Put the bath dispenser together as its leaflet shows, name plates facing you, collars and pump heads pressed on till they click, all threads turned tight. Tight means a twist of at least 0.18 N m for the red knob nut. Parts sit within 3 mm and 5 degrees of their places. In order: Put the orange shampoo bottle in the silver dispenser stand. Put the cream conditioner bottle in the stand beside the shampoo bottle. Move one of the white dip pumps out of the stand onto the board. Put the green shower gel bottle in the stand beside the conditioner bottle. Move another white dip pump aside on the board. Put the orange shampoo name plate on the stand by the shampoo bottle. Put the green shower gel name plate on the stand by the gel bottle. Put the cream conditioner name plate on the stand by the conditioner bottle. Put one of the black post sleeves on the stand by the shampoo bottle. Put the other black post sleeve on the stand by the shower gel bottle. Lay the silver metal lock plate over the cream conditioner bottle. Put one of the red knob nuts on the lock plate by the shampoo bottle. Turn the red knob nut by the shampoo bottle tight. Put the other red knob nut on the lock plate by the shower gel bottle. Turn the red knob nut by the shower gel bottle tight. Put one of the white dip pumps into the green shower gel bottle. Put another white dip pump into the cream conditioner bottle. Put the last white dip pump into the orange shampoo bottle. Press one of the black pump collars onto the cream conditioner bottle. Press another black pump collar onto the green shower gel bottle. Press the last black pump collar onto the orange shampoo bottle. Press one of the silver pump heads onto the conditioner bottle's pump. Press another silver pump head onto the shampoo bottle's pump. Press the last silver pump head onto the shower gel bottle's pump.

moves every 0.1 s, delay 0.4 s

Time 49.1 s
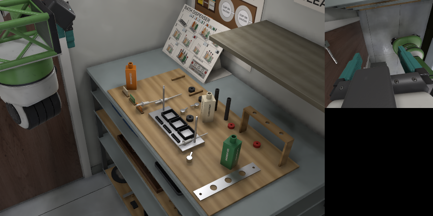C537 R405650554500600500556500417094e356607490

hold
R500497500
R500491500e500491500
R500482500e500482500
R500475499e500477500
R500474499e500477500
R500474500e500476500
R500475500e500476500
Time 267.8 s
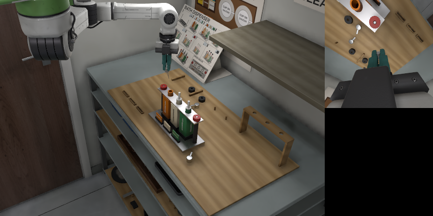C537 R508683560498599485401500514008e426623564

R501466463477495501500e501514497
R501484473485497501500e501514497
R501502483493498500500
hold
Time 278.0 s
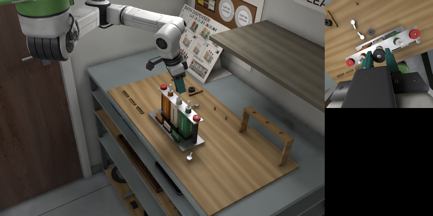C537 R520683518525597507528500404032e439621562

R499512500501500494500
R498513500502500490500
R498509499501500491500
R499506499
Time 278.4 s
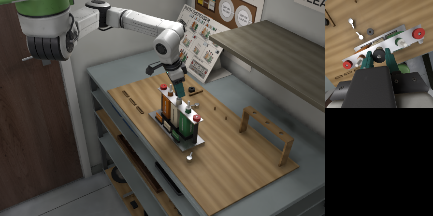C537 R520688518525597507528500404032e438623562

R501503500
R503501500
R503500500
R501501500500500502500
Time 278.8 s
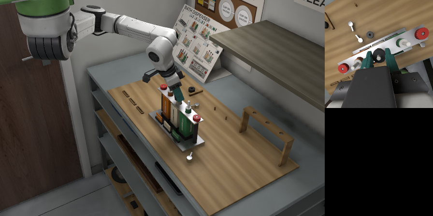C537 R519692518535593509528498404032e433629562

R500502500499500507500
R500502500498500510500
R500501500499500508500
hold
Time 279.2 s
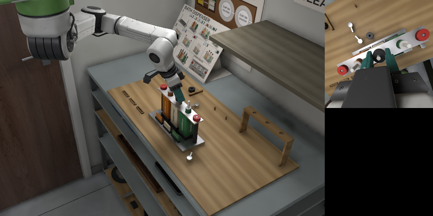C537 R520693518535593509528498404032e433629562

hold
R499500500
hold
R500502500
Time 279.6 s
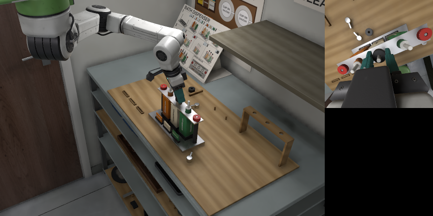C537 R520694518525597507528500404032e438628561

R500507500
R500510500e501503499
R499509500
R500511500
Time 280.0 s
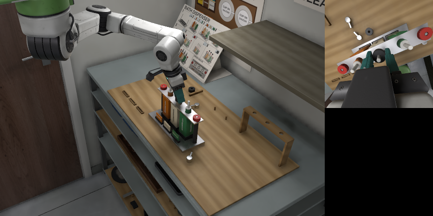C537 R520694518525597507528500404032e438628561

hold
hold
hold
R499503500
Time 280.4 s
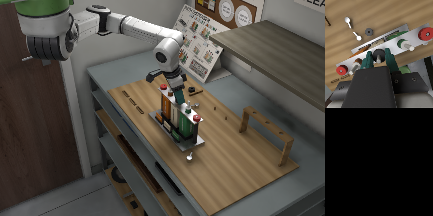C537 R520696518525596507528500404032e438628561

R499497500
R499496499
hold
hold
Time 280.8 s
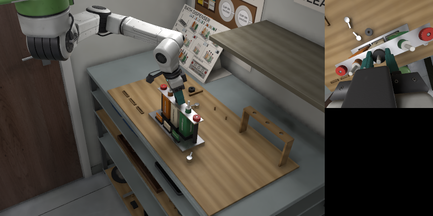C537 R520696518525596507528500404032e438629561

R499498499
R499499499500500500515
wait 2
R500499500
hold
